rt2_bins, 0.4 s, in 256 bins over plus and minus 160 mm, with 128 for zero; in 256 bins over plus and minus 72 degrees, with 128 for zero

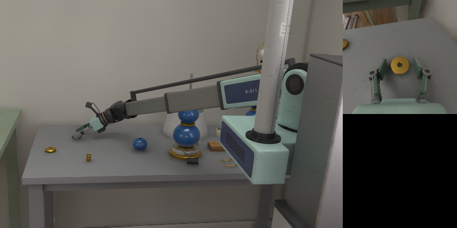R 901 655 739, 14 83 -54, 99 -17 0, 64. Base. Camera -983 609 1412, 94 -20 -29, -18 -98 7

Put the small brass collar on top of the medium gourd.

0 128 128 128 128 128 128 162 128 128 128
